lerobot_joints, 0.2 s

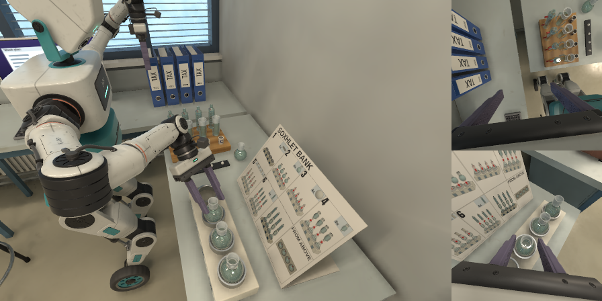R joints 116 67 -125 128 -120 93 122, 420 -413 128, 28 -50 -82, -87 -50 0, 58. L joints 137 67 -94 117 -53 115 -121, 300 299 352, 0 0 -100, 0 -100 0, 128. Torso joints 325. Base. Camera 322 -805 672, 25 73 -63, 95 -31 2
{"right_j1.pos": 115.5, "right_j2.pos": 67.1, "right_j3.pos": -125.1, "right_j4.pos": 128.3, "right_j5.pos": -119.5, "right_j6.pos": 93.1, "right_j7.pos": 121.6, "right_grip.pos": 45, "left_j1.pos": 137.1, "left_j2.pos": 66.7, "left_j3.pos": -93.6, "left_j4.pos": 117.1, "left_j5.pos": -52.9, "left_j6.pos": 115.3, "left_j7.pos": -121.5, "left_grip.pos": 100, "t1.pos": 324.6, "forward.pos": 0.0, "left.pos": 0.0, "turn_left.pos": 0.0}

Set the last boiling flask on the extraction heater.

{"right_j1.pos": 117.7, "right_j2.pos": 67.5, "right_j3.pos": -123.1, "right_j4.pos": 128.5, "right_j5.pos": -116.8, "right_j6.pos": 95.3, "right_j7.pos": 119.7, "right_grip.pos": 45, "left_j1.pos": 137.1, "left_j2.pos": 66.7, "left_j3.pos": -93.6, "left_j4.pos": 117.1, "left_j5.pos": -52.9, "left_j6.pos": 115.3, "left_j7.pos": -121.5, "left_grip.pos": 100, "t1.pos": 324.6, "forward.pos": -0.3, "left.pos": 0.0, "turn_left.pos": 0.0}
